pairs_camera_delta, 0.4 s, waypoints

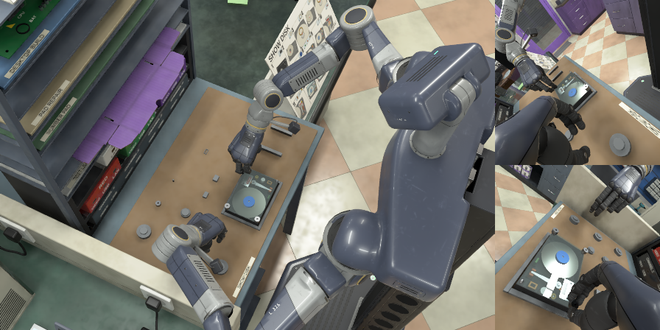R 2 5 1629, -2 48 87, -54 73 -42, 6, tips 13 34 124, 24 54 125, 7 56 125, -10 42 56, -22 42 51. L -92 202 1457, -2 49 87, -58 70 -41, 24, tips 15 -27 124, 24 -66 125, 7 -66 125, -10 -40 66, -21 -39 60. Base. Camera 2359, 3 -48 -88

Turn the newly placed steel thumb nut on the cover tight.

R: position x=+0 y=-1 z=+0 rotation rx=+0.6 ry=-11.3 rz=-20.6 grip=+11 thumb thumb_x=+0 thumb_y=-7 thumb_z=+0 index index_x=+0 index_y=+8 index_z=+0 middle middle_x=+0 middle_y=+8 middle_z=+0 ring ring_x=+0 ring_y=+0 ring_z=+1 little little_x=+0 little_y=+0 little_z=+0 | L: position x=+0 y=+0 z=+0 thumb thumb_x=+0 thumb_y=+1 thumb_z=+0 index index_x=+0 index_y=+0 index_z=+0 middle middle_x=+0 middle_y=-1 middle_z=+0 ring ring_x=+0 ring_y=+0 ring_z=-1 little little_x=+0 little_y=+0 little_z=+0 | base forward=+0 left=+0 turn_left=+0.0
